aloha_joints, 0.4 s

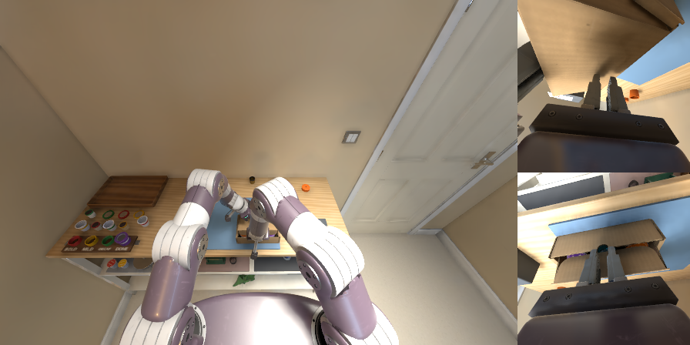R joints -33 44 33 95 51 -15 -19, 435 3 97, 37 0 -93, -1 100 0, 18. L joints -8 63 10 83 -106 -31 46, 534 10 115, 14 -52 -84, 96 27 0, 16. Torso joints 887. Base. Camera 26 1 907, 72 0 -69, 0 -100 0
[-0.141, 1.091, 0.175, 1.457, -1.855, -0.543, 0.806, 0.17, -0.581, 0.762, 0.573, 1.652, 0.892, -0.264, -0.338, 0.19, 0.887, 0.000, 0.000, 0.000]

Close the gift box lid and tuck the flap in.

[-0.142, 1.095, 0.174, 1.454, -1.856, -0.543, 0.808, 0.17, -0.581, 0.741, 0.605, 1.641, 0.855, -0.272, -0.300, 0.19, 0.886, 0.000, 0.000, 0.000]
